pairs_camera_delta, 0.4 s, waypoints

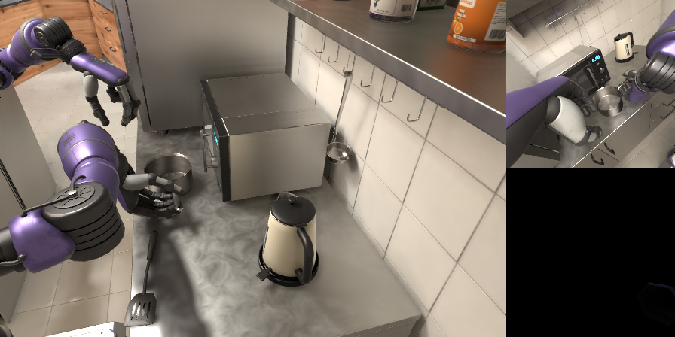R -261 105 1125, 96 18 21, -26 87 43, 44, tips 27 47 217, 37 117 219, 7 117 219, -22 117 213, -48 121 191. L -505 -182 1236, 4 90 44, -100 5 -2, 46, tips 26 -46 218, 41 -118 220, 11 -118 220, -17 -71 116, -37 -68 104. Camera 829, 0 -81 -59

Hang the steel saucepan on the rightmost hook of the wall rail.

R: position x=+0 y=+0 z=+0 grip=-10 thumb thumb_x=+0 thumb_y=+5 thumb_z=+0 index index_x=+0 index_y=-4 index_z=+0 middle middle_x=+0 middle_y=-6 middle_z=+0 ring ring_x=+0 ring_y=-8 ring_z=+0 little little_x=+0 little_y=-9 little_z=+0 | L: position x=+0 y=+0 z=+0 grip=-1 thumb thumb_x=+0 thumb_y=+0 thumb_z=+0 ring ring_x=+0 ring_y=+0 ring_z=-1 little little_x=+0 little_y=+0 little_z=+0
